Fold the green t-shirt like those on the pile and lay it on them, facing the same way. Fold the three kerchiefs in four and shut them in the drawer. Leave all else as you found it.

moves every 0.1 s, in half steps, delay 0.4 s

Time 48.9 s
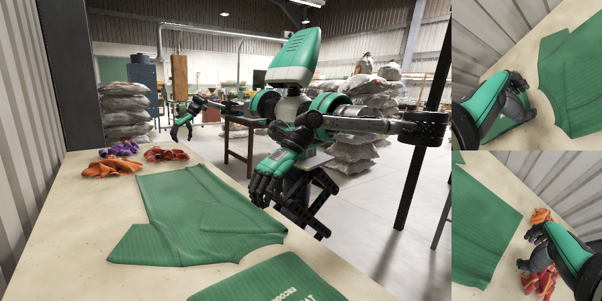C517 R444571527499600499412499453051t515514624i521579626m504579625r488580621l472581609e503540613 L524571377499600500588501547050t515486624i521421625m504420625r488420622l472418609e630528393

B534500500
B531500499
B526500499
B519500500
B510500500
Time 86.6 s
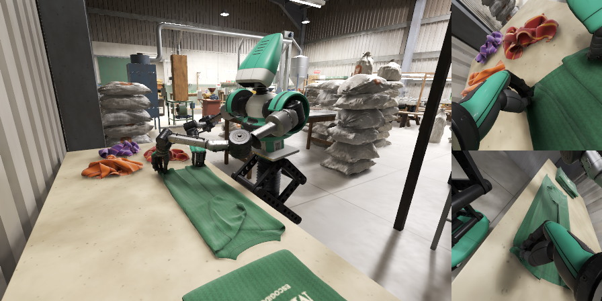C517 R468604527500600500547500412000t515534624i522548625m503548625r487547621l472549609e468567628 L424603504500600499547500412000t513456623i523446624m504444625r487450621l472448609e513558461

R514460475 L514460475
R516462474 L514462473
R517466472 L514466473
R514470473 L514470473
R512478479 L513478477
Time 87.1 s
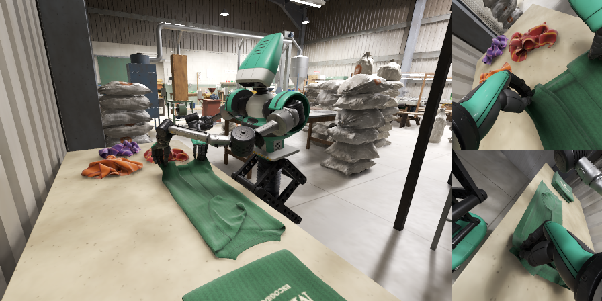C517 R471592521500600500547500412000t515534624i522548625m503548625r487547621l472549609e464567621 L427592498500600499547500412000t513456623i523446624m504444625r487450621l472448609e515554455

R510484485 L509484482
R505492491
L501496498
hold
hold
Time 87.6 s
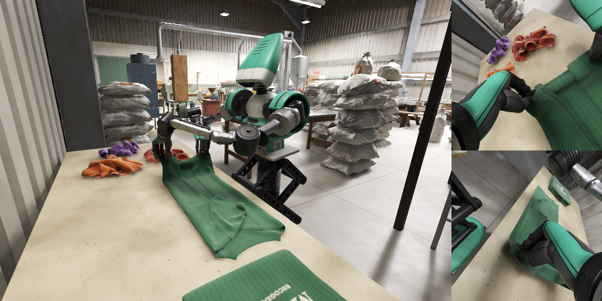C517 R475585515500600500547500412000t515534624i522548625m503548625r487547621l472549609e460568613 L430584492500600500547500412000t513456623i523446624m504444625r487450621l472448609e518552450

hold
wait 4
R505492493500502500500 L505492493
R510482485 L510484485
R516474474 L514476473
R518470468 L517470468
